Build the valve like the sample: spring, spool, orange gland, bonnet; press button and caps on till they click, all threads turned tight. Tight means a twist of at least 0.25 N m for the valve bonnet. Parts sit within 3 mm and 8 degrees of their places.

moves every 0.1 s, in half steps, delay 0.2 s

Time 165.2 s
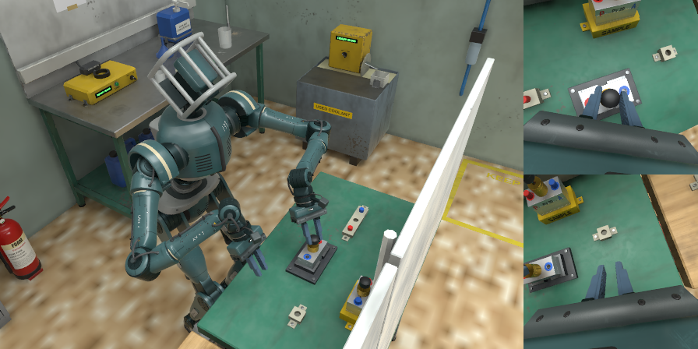C540 R491758447540586469438500421019e406748447 L534769484521588457410500455031e545725579

hold
hold
L500494500
hold
L500494500500500500511
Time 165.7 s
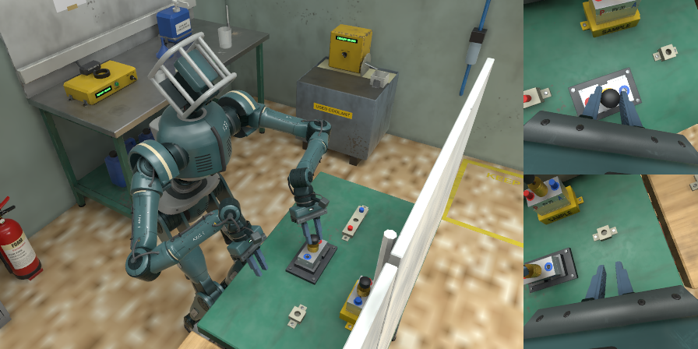C540 R491758447540587469438500421019e406747447 L534769485521588458410500455031e545725579

hold
hold
L499504503502500499500
L501502502
L500490500
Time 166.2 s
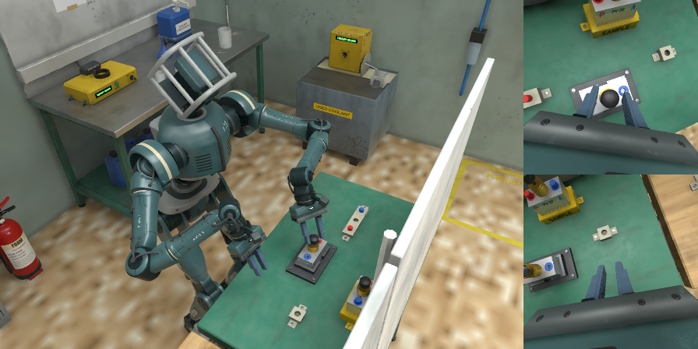C540 R491758447540586469438500421019e406747447 L534768485521588458410500455042e545725579

L500476500
L501464502
L506460506
L524470520
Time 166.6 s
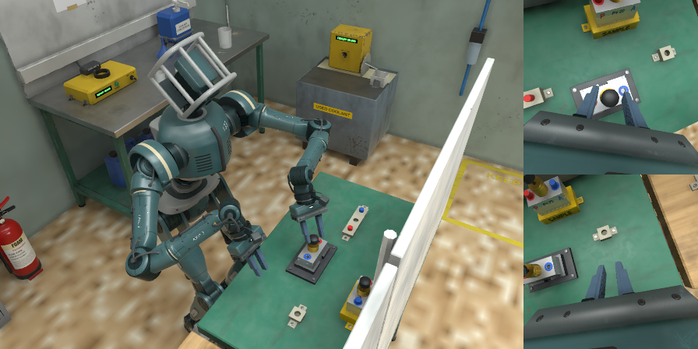C540 R491758447540587469438500421019e406747447 L534766485521589458411500455042e545723579

L543488537
L563508553497500499500
L573520563e519510577
L578528567e516508584
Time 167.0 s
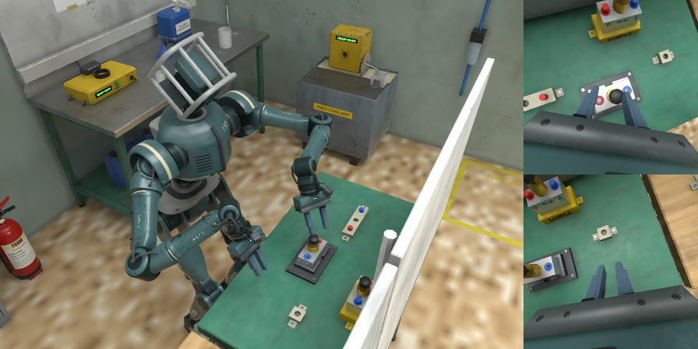C540 R491758447540586469438500421019e406747447 L540760490521588458410500455042e548721587

L578532567499500498500
L578536567
L577538566499500498500
L568542559
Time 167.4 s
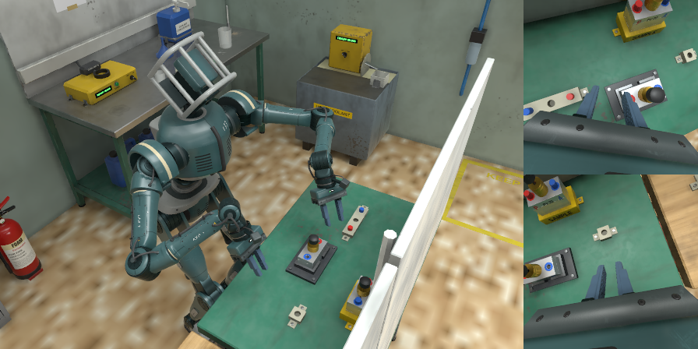C540 R491758447540586469438500421019e406747447 L554765502521588457410500456042e550723600

L558546549497500499500
L539544533
L520538518
L508526505
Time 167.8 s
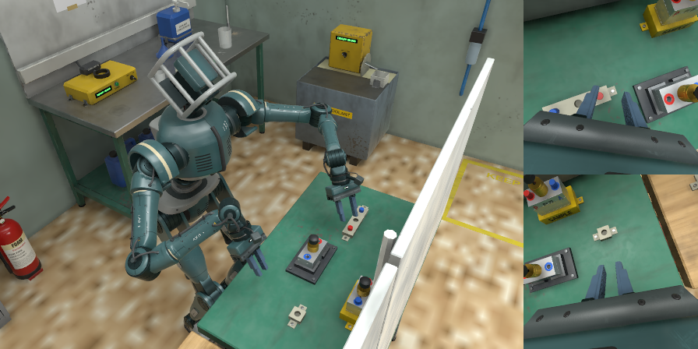C540 R491758447540586469438500421019e406747447 L568774514522587456410500456042e550727613

L503516501
L499508498
hold
hold
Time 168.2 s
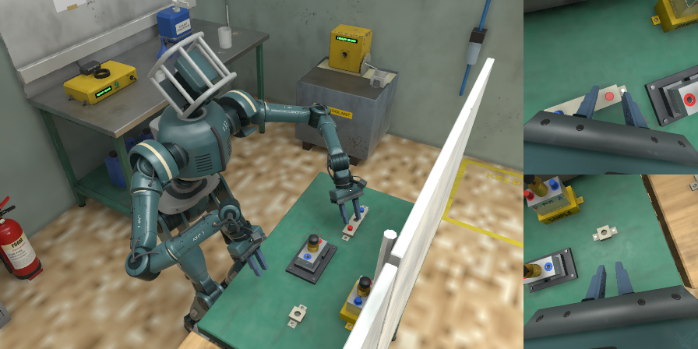C540 R491758447540586469438500421019e406747447 L571780517522587455410500456042e549729616

hold
hold
L498506501500500500488
L498516501
L497530499
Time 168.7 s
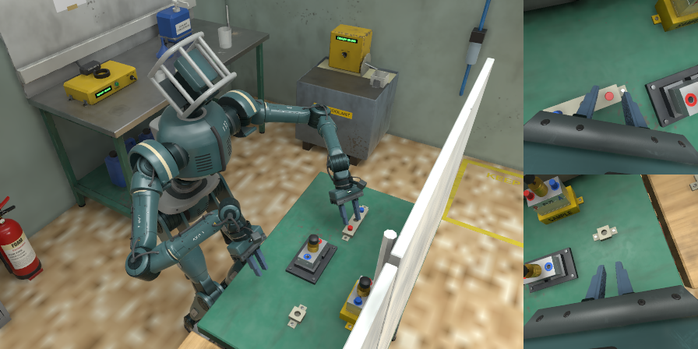C540 R491758447540586469438500421019e406747447 L571780516522587455410500456041e549730615

L497538499
L497534499
L500522500
L500510500
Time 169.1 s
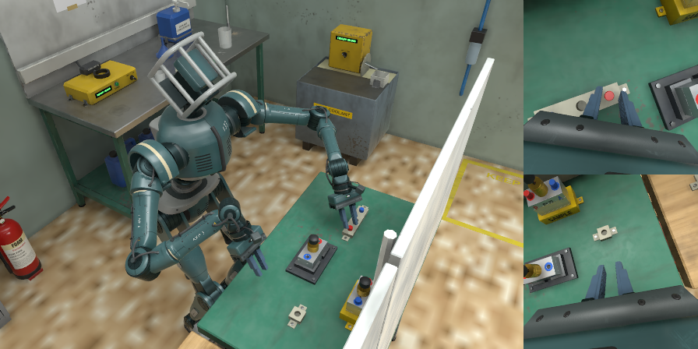C540 R491758447540587469438500421019e406747447 L570786517522587456410500456030e549732615

L500504500
hold
L500500500500500500470
hold
hold
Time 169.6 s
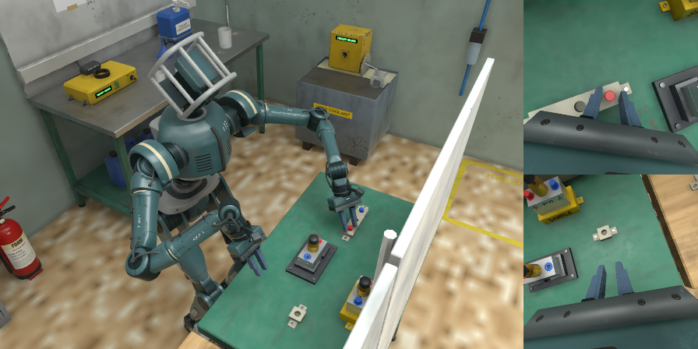C540 R491758447540586469438500421019e406747447 L570788516522587455410500456030e549733615

hold
hold
hold
hold
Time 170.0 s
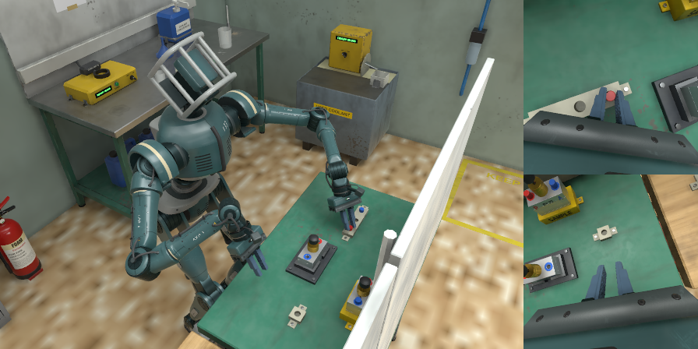C540 R491758447540586469438500421019e406747447 L570788516522587455410500456016e549733615

hold
L500486500
L499472498
L489460493500508500500
L476456484500518500500
L458458469500530500500e505478485
L445462459500536500500
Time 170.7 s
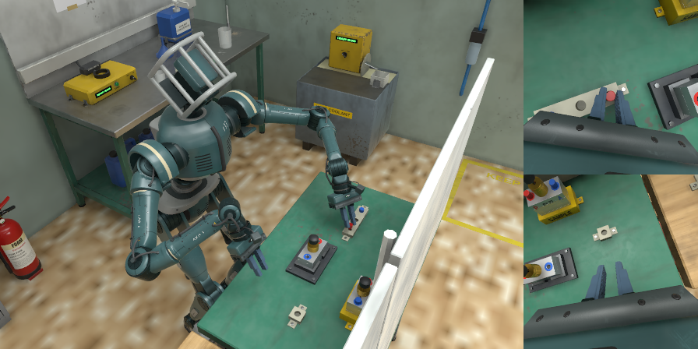C540 R491758447540586469438500421019e406747447 L569782516520587455409500459016e549730615

L436468452500540500500
L434472453500540500500
L433476452500540500500
L433480452500540500500
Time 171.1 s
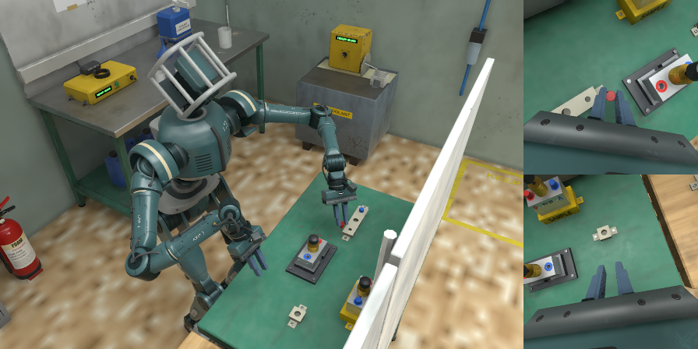C540 R491758447540587469438500421019e406747447 L557775507508587451401500484016e550728608

L435484455500538500500
L440488459500534500500
L455498469500526500500
L471508480500516500500
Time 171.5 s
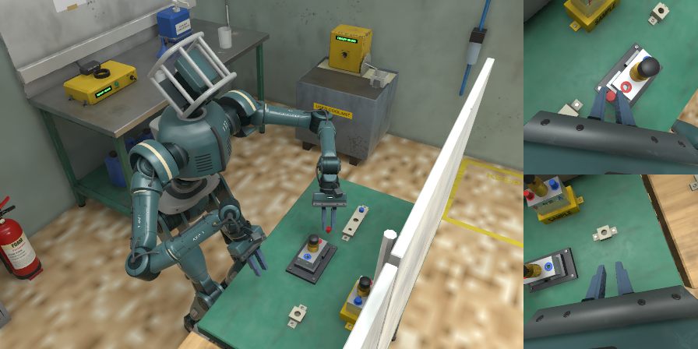C540 R491758447540587469438500421019e406747447 L545771499496587451400500509016e550727601

L488514491
L496512498
L500508500500500500500
hold
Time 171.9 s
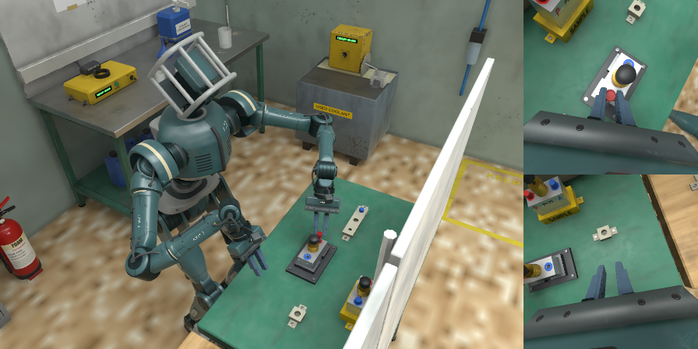C540 R491758447540586469438500421019e406747447 L539772494489587452402500522016e549728595

hold
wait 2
L499508498
L497514499
L497518499
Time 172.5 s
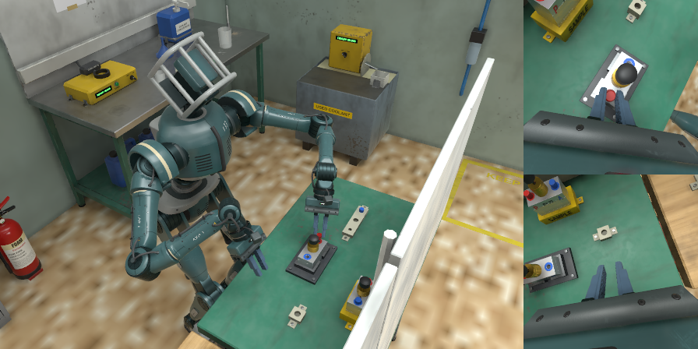C540 R491758447540586469438500421019e406747447 L539773494489587452402500522016e549729595

L498514501
L500516500
L500518500
L500518500
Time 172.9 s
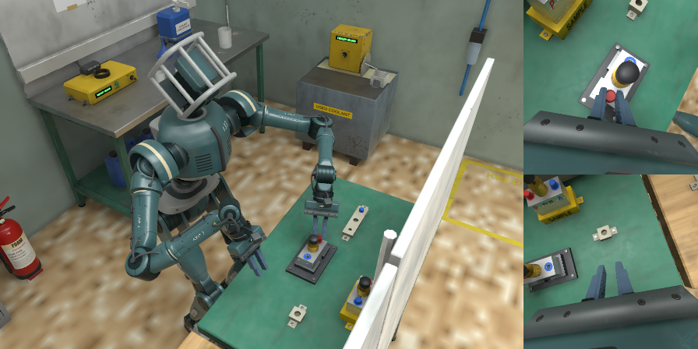C540 R491758447540587469438500421019e406747447 L538776494489587452402500522016e549730595

L500514500
L500520500
L500526500
L500530500
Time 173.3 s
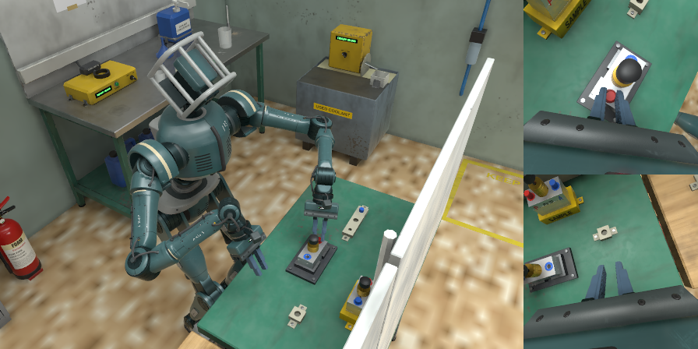C540 R491758448540586469438500421019e406747447 L538778494490587451402500522016e549731595

L499534498
L501534497
L501532497
L502522499
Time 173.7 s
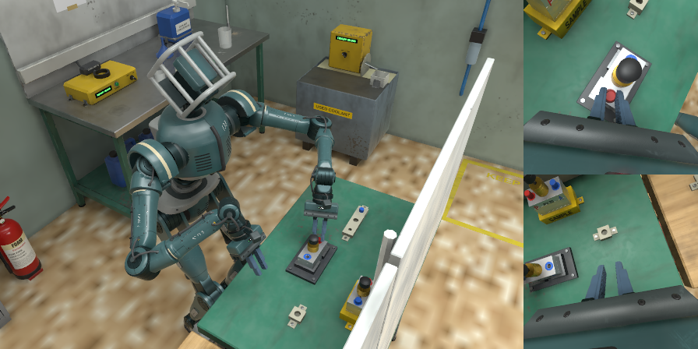C540 R490758448540586469438500421019e406747447 L538778494490586450402501522016e549732596

L500514500
L500512500
hold
hold
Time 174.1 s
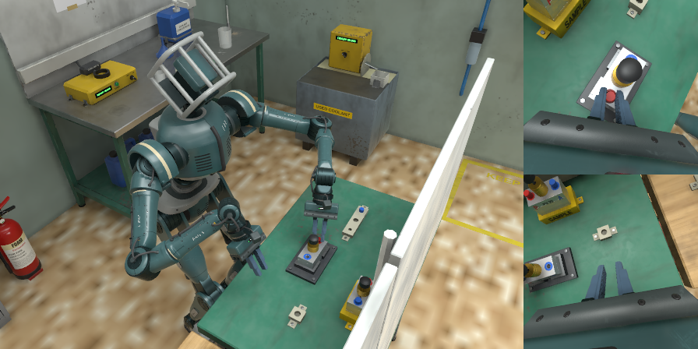C540 R490758448540586469438500421019e406747447 L538778494489586451402500522016e549732596

L500502500
L500496500
L500494500
hold
hold
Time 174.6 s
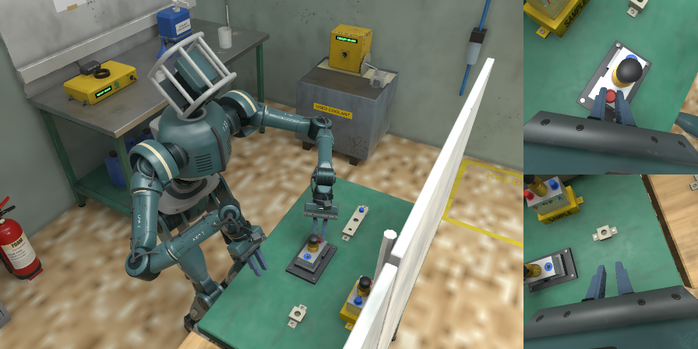C540 R491758447539587469438500422019e406747447 L538778494489587452402500522016e549731595

L500494500500500500510
L501496502500500500509
L501498502
hold
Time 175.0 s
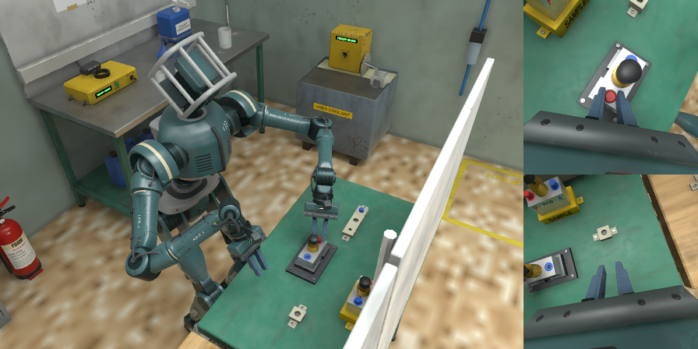C540 R491758447540586469438500421019e406747447 L538777493489587452402500522024e549731595

L500496500
L501488502
L513482513500494500500
L530488531503486501500
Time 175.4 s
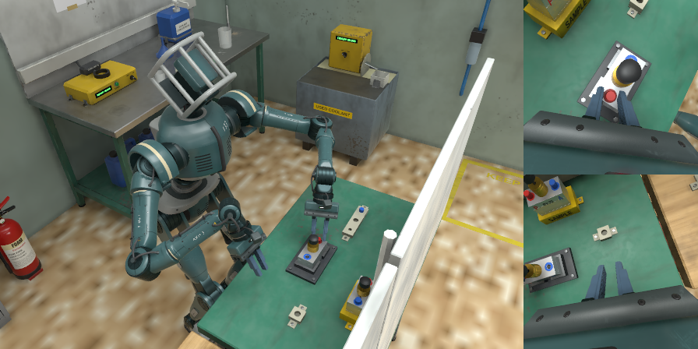C540 R491758447540586469438500421019e406747447 L538777494489587452402500522025e549731595

L551494549508476502515
L566498563511468503500e507478547
L576500571511464503500e505480555
L578502575511462503500
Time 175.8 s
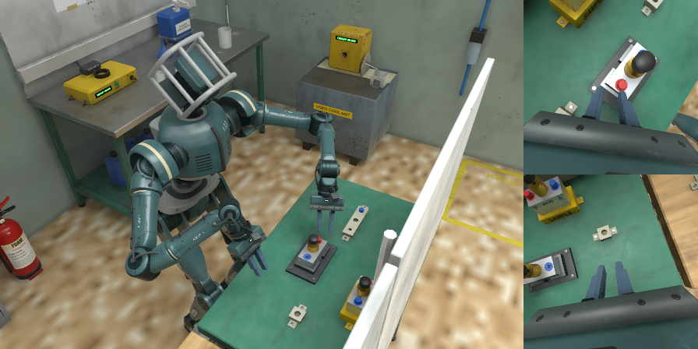C540 R491758447540587469438500421019e406747447 L548775503496589455400499506035e550727603

L579504576511462503500
L579504576513462502500
L579504576513462502500
L576506576513462502500
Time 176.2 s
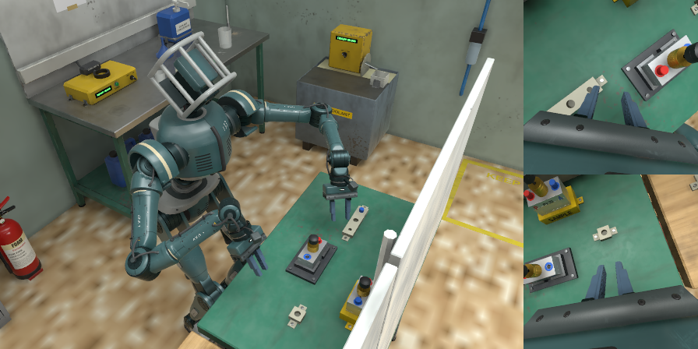C540 R491758447540586469438500421019e406747447 L564775519506592462402497479040e550725614

L575508574511462503500
L571510571511464503500
L559514558510472501500
L538518540507480500500
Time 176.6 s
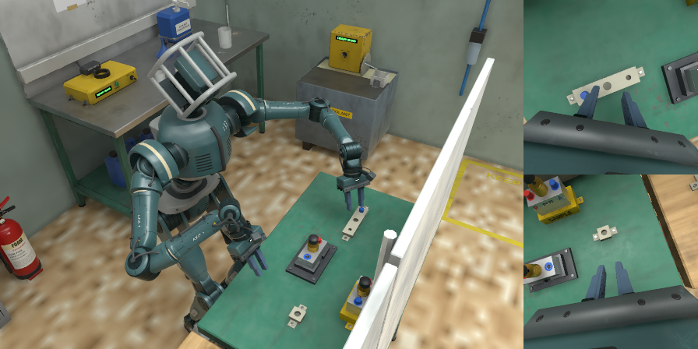C540 R491758447540586469438500421019e406747447 L578776532512595471410498456040e550724619

L521520523
L511516510502496499500
L503510501
L499506498
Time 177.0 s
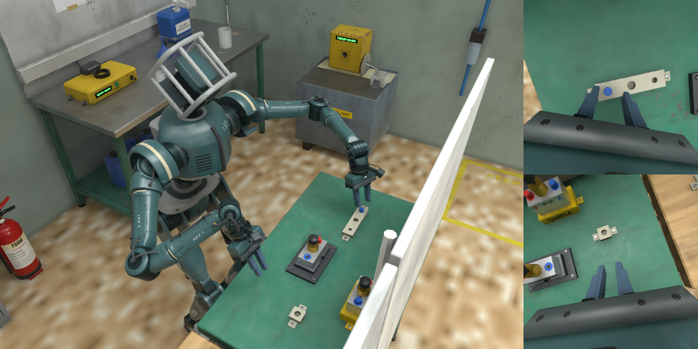C540 R491758447540586469438500421019e406747447 L585780540515596477416500445040e549725622

hold
hold
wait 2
L500506500500500500490
L502514499
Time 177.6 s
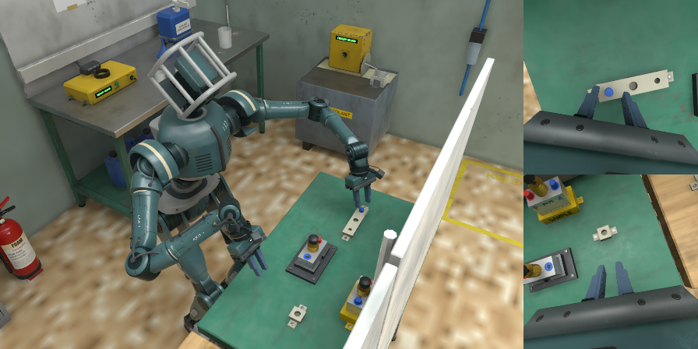C540 R491758447540586469438500421019e406747447 L585781540515596477416500445040e549725622

L503528498
L503536498
L502534499
L500524500
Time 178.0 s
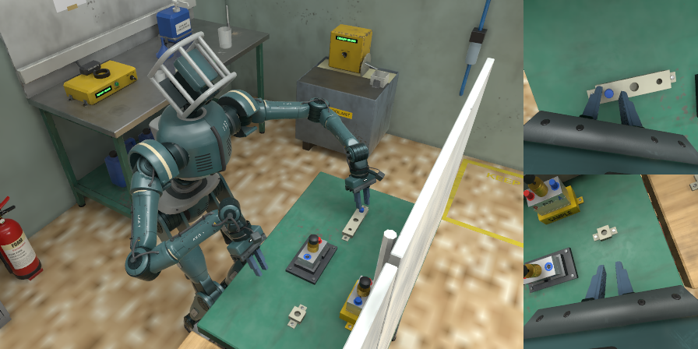C540 R491758447540586469438500421019e406747447 L585784539515596477416500445030e549726622

hold
hold
hold
L499500498500500500470
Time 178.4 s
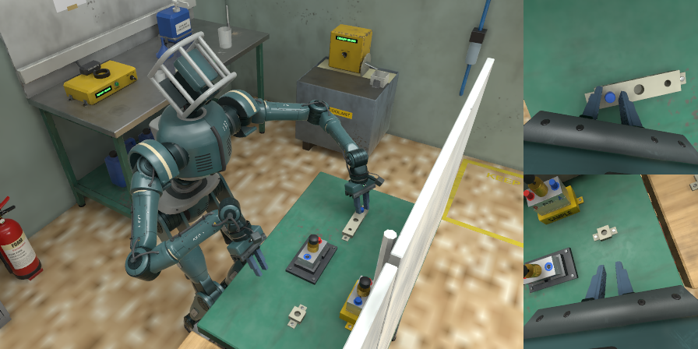C540 R491758447540586469438500421019e406747447 L586789539515596477416500445030e549728621

hold
L500500500
hold
hold
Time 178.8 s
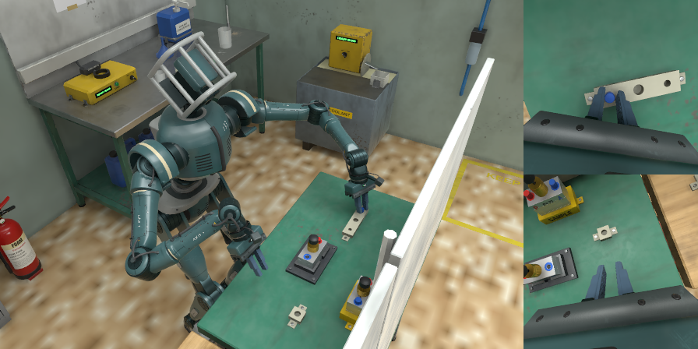C540 R491758447540586469438500421019e406747447 L585789539515596477416500445017e549728621

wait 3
L500488500
L498474497
L488452488500508500500e503476498
L476438475500516500500
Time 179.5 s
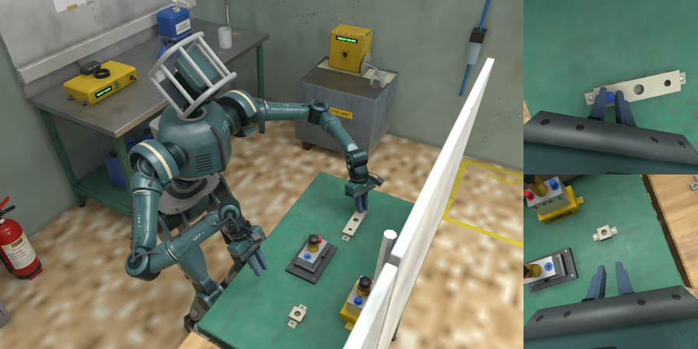C540 R491758447540587469438500421019e406747447 L585788539515596477416500445016e549728621

L459434455500524500500
L443440436500530500500
L432450426500534500500
L428458424500536500500
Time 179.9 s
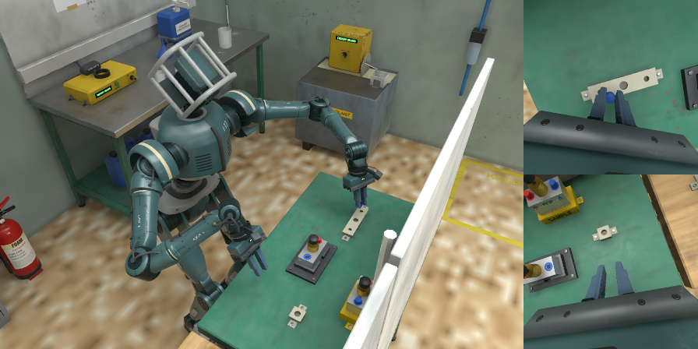C540 R491758447539587469438500421019e406747447 L579775533512596475410500456016e550722617

L427462422500536500500
L427464422500534500500
L427468422501534502500
L427468422498534501500
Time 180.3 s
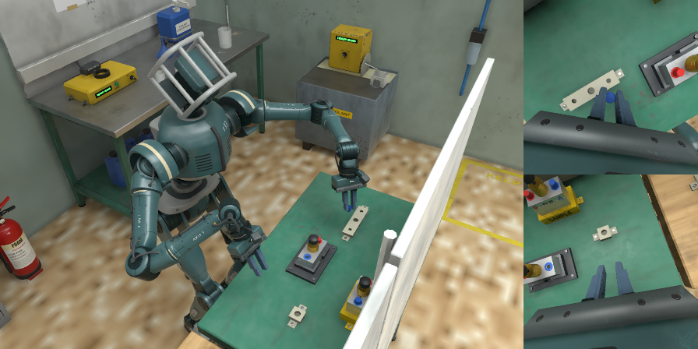C540 R491758447539587469438500421019e406747447 L565766517506596473402501480016e551720604

L427468422498534501500
L427468422500534500500
L426470421500534500500
L426476421500534500500
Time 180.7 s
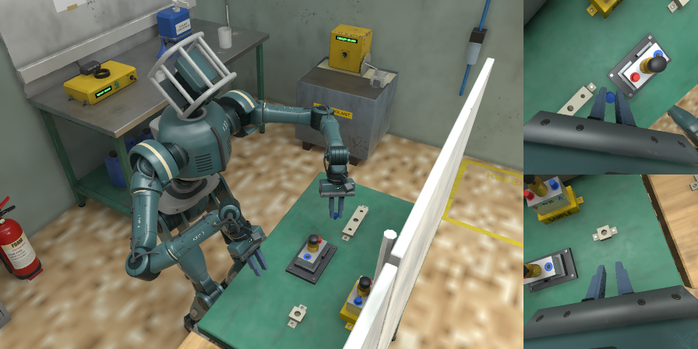C540 R491758447539586469438500421019e406747447 L551760503499596472400500502016e549718592

L427484422500534500500
L432494426499532498500
L442514439497528499500
L457536456498522501500
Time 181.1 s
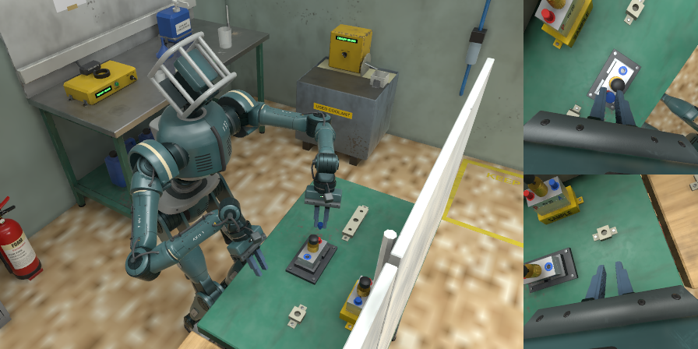C540 R491758447539586469438500422019e406747447 L536755486493596474404500526016e544715574

L478562476500512500500
L494574490500504500500
L500568500
L501550502
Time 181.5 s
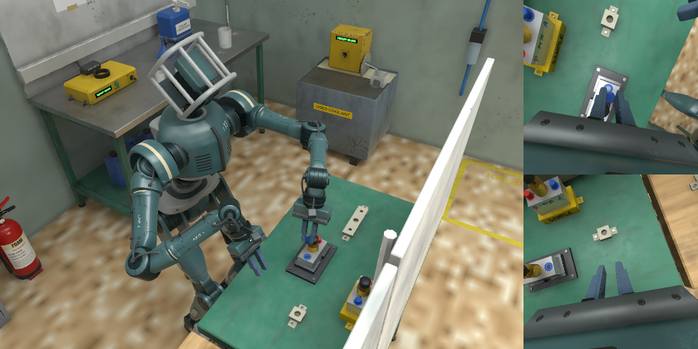C540 R491758447540586469438500421019e406747447 L527764476489596475409500542016e538720565

L500530500
L500518500
hold
L500502500
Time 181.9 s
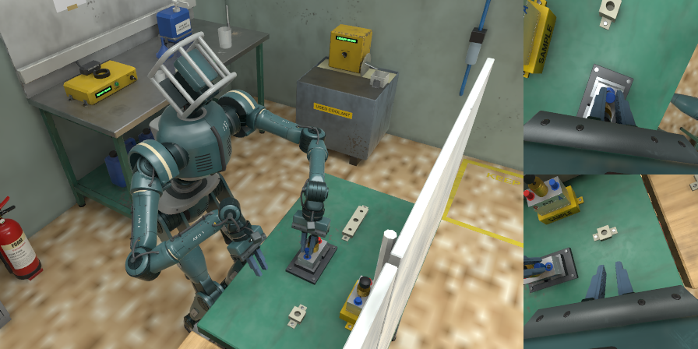C540 R491758447540586469438500421019e406747447 L527773476488596475409500542016e538724565

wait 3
L501504502
L503510501
L503514501
L500514500
